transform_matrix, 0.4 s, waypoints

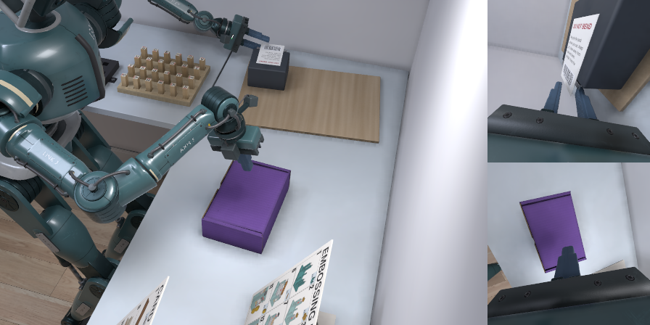R 553 -64 206, 24 19 -95, 97 -8 23, 0. L 408 599 87, 92 21 -33, -32 -7 -95, 27. Base. Camera 812 -980 1170, -20 68 -71, 95 30 2
right matrix: 0.030 0.970 0.243 0.553 0.978 -0.079 0.194 -0.064 0.207 0.232 -0.950 0.206; gripper: 0.000
left matrix: 0.221 -0.317 0.922 0.408 -0.975 -0.072 0.209 0.599 0.000 -0.946 -0.325 0.087; gripper: 0.027
base: 0.000 0.000 0.000

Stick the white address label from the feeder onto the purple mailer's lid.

left matrix: 0.222 -0.317 0.922 0.410 -0.975 -0.072 0.210 0.600 0.000 -0.946 -0.326 0.088; gripper: 0.000
